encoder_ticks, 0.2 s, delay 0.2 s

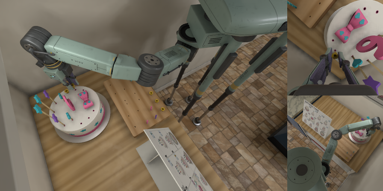R joints -47 112 85 63 72 104 2, 817 131 1022, 0 1 -100, 38 92 1, 17. Torso joints 609. Base. Camera 553 539 1591, -9 -46 -88, -99 16 1
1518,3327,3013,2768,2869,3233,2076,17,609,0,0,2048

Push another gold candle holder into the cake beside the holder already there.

1513,3319,3016,2781,2873,3223,2070,10,609,0,0,2048
